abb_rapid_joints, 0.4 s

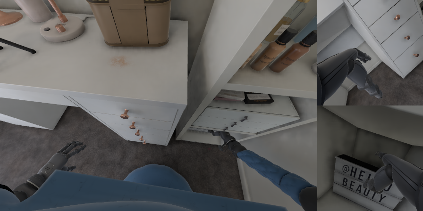R joints 37 43 -62 59 51 26 26, 568 -327 238, 33 39 -86, 93 0 36, 96, tips 18 22 123, 33 143 96, 6 153 101, -22 144 97. L joints -50 37 16 108 10 25 22, 272 425 383, 37 -8 -92, -90 20 -38, 96, tips 17 13 122, 29 -102 125, 6 -107 125, -18 -107 121. Torso joints 23. Camera 295 9 992, 47 6 -88, 13 -99 0
T_ROB_R: MoveAbsJ [37.0,42.8,-61.6,58.8,50.6,26.0,26.2], vmax, fine, tool0;
T_ROB_R: g_MoveTo 96.0;
T_ROB_R: Set_thumb [18.2,22.3,122.8];
T_ROB_R: Set_index [33.3,142.8,96.2];
T_ROB_R: Set_middle [5.6,152.8,101.4];
T_ROB_R: Set_ring [-21.8,143.8,96.8];
T_ROB_L: MoveAbsJ [-50.1,36.7,16.2,107.9,9.7,25.0,22.0], vmax, fine, tool0;
T_ROB_L: g_MoveTo 96.0;
T_ROB_L: Set_thumb [16.7,13.2,121.7];
T_ROB_L: Set_index [28.6,-101.8,124.8];
T_ROB_L: Set_middle [5.6,-106.9,124.6];
T_ROB_L: Set_ring [-18.0,-107.0,121.0];
Set_torso [23.2];

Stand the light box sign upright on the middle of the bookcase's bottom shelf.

T_ROB_R: MoveAbsJ [19.3,44.3,-47.3,71.0,56.8,28.6,6.6], vmax, fine, tool0;
T_ROB_R: Set_thumb [18.2,22.1,122.8];
T_ROB_R: Set_index [33.4,142.5,96.5];
T_ROB_R: Set_middle [5.6,153.2,101.6];
T_ROB_R: Set_ring [-21.5,143.9,96.7];
T_ROB_L: Set_thumb [17.0,13.0,122.2];
T_ROB_L: Set_index [28.8,-105.1,123.7];
